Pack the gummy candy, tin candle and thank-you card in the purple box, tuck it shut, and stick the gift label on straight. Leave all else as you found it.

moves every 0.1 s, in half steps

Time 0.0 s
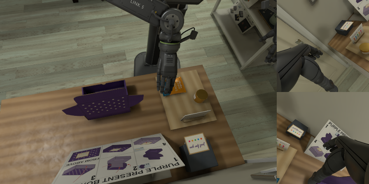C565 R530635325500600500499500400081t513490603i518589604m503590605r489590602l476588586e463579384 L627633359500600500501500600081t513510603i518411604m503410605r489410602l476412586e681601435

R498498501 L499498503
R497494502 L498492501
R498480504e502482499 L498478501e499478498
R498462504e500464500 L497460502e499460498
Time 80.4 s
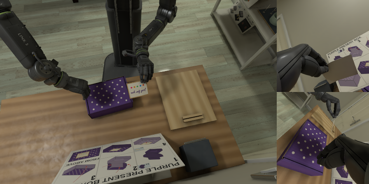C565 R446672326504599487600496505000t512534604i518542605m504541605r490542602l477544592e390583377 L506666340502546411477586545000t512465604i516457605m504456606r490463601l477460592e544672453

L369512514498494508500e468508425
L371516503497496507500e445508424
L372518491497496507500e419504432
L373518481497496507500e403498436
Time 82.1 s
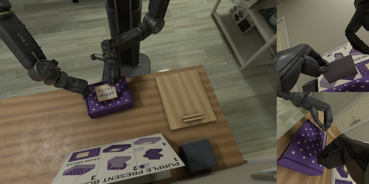C565 R445672326504599487600496505000t512534604i518542605m504541605r490542602l477544592e390583377 L473671338503544410469586541000t512465604i516457605m504456606r490462601l477460592e524673433

L502518503502500499500e507500488
L501534504501498497500
L498540508
R506500501 L497538514t500489496m500509495r500497502
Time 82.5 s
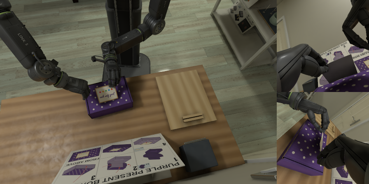C565 R445672326504599487600496505000t512534604i518542605m504541605r490542602l477544592e390583377 L473675338505544410470586541000t512465604i516457605m504456606r490462601l477460592e525672432

R515504497 L496534519
R528508491e512524489 L496530519
R537512487e519530485 L497528517t500493498i501506498m501507496r499498501
R541514486e517536486 L498524511m502507496e503498491
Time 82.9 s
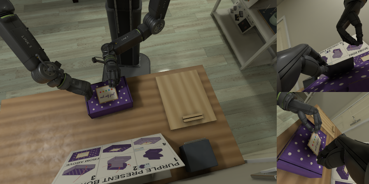C565 R449674325504599487600496506000t512534604i518542605m504541605r490542602l477544592e392586376 L472681341505544410470586541000t512466604i517457605m502456606r490462602l477460592e525673433

R541514486e521532485 L500516507
R541514486e523536484 L502508503i499505498
R541514486
R537512487
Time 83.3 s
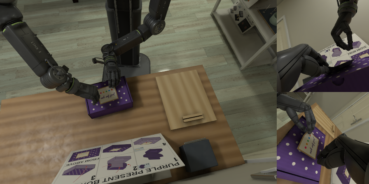C565 R456677322504599488600496505000t512534604i518542605m504541605r490542602l477544592e396592373 L471684342505544410470586541000t512466604i517457605m504456606r489461602l477460592e525672432

R526508492
hold
hold
R501498502
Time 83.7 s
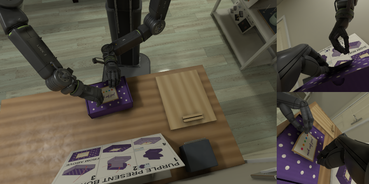C565 R459678321504599487600496505000t512534604i518542605m504541605r490542602l477544592e398593372 L472684342505544410470586541000t512466604i517457605m504456606r489461602l477460592e525672432

hold
hold
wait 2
R504498502
Lt499492497r500500501
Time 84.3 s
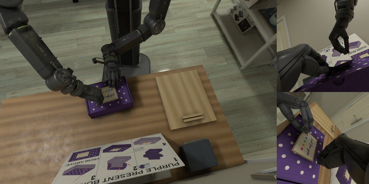C565 R459678321504599487600496505000t512534604i518542605m504541605r490542602l477544592e398593372 L472684342505544410470586541000t512466604i517457605m504456606r489461602l477460592e525672432

hold
R501498502
hold
hold
R513508523 L501498504
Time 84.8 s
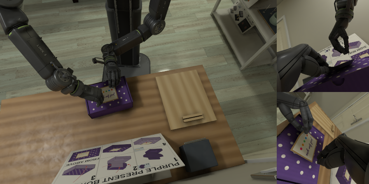C565 R459678321504599487600496505000t512534604i518542605m504541605r490542602l477544592e399593372 L472684342505544410470586541000t512466604i517457605m504456606r489462603l477460592e525672432

R524518542
R534524557 L500498507
R534524557
R524526542 L502502506500502500500
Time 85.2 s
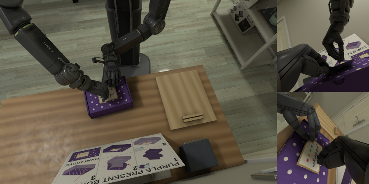C565 R465682329504599487600496505000t512534604i518542605m504541605r490542602l477544592e399593372 L471683342505544410470586541000t512466604i517457605m504456606r489462603l477460592e525672432

R513526523 L502504503t500492497i500505498r500500499
R506526508 L501506502
R501524502
R501516502 L501502502
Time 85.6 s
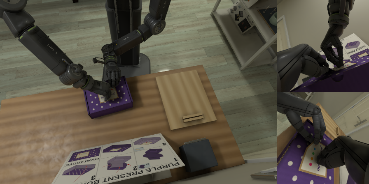C565 R466686331505599487600496505000t512534604i518541605m504541605r490542602l477544592e400595371 L471685342504544410470586541000t512467604i518458605m504457605r489463602l477460592e526672432

hold
hold
Rm500500499 Li500504499m500505498
Rt501509497i499496499m500498499 L503494501t500497499i500501499m500502499
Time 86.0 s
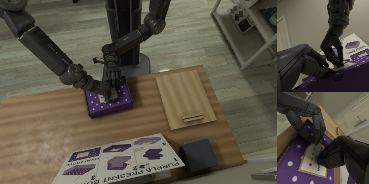C565 R466686331505599487600496505000t512534604i518541605m504541605r490542602l477544592e400596371 L471685342504544410470586541000t512467604i518458605m504457606r489463602l477460592e526672432

Rt502515494i499493497m500497498 L503492501t500501500i500499500m500499500
L503490498t500501500i500498500m500499500r500498500l500498500
Ri499493497 L503490498t500501500i500497500m500498500r500497500l500497500
L503490498t500501500i500497500m500497500r500496500l499497500
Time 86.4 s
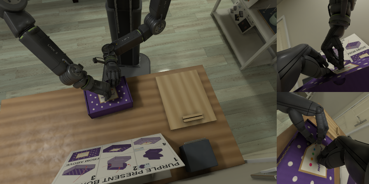C565 R466686331505599487600496505000t511536604i518541605m503540605r490542602l477544592e400596371 L472683342504544410470586541003t513471605i518456605m504455606r490461601l477458592e526672432

L504490499t500504499i500493500m500493500r500493500l500494500
Lt499505499i500492501m500492500r500490500l500488500
Lt499504498i500494500r500492500
Lr500492501l500494500
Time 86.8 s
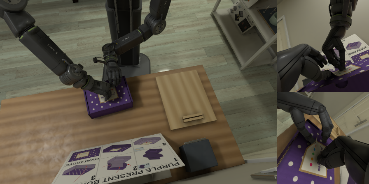C565 R466686331505599487600496505000t511536604i517541605m503541605r490542602l477544592e400596371 L472682342504544410470586541018t513478604i518448605m504447606r490451601l477447592e526672432

Rt502505499i500497499m500499500 Li500499500l500496500
Rt501501499i500499500m501500500
Rt502504498i500497499m500499499 Lt500498499
Rt502510496i499494497m500497498 L503494508t500497500r500499500
